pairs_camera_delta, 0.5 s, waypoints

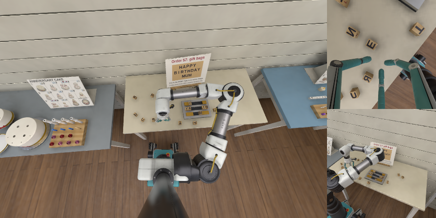R -5 79 898, 0 31 95, 12 95 -30, 33, tips 0 -38 200, 13 7 200, -14 7 200. Base. Camera 921, 0 -36 -93

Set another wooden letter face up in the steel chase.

position x=-77 y=+14 z=+3 rotation rx=+0.8 ry=-0.4 rz=+0.2 grip=-1 thumb thumb_x=+0 thumb_y=+0 thumb_z=+0 index index_x=+0 index_y=+0 index_z=+0 middle middle_x=+0 middle_y=+0 middle_z=+0 | base forward=+0 left=+0 turn_left=+0.0
